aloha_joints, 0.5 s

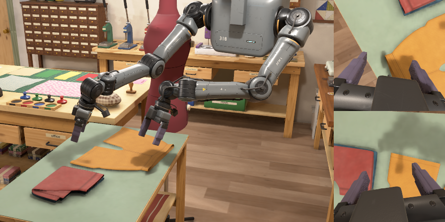R joints 45 15 -8 47 -3 -80 58, 689 -417 150, 17 -28 -95, -85 -52 0, 94. L joints 40 -8 -52 66 -34 -69 67, 557 -151 151, 44 -17 -88, -35 -94 0, 94. Torso joints 671. Base. Camera 1712 698 795, -78 -52 -35, -56 83 1
[0.689, -0.143, -0.914, 1.150, -0.586, -1.210, 1.172, 1.00, 0.779, 0.255, -0.139, 0.819, -0.044, -1.399, 1.015, 1.00, 0.671, 0.000, 0.000, 0.000]

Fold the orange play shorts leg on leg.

[0.689, -0.146, -0.903, 1.161, -0.600, -1.224, 1.176, 1.00, 0.777, 0.257, -0.135, 0.837, -0.047, -1.414, 1.015, 1.00, 0.619, 0.000, 0.000, 0.000]
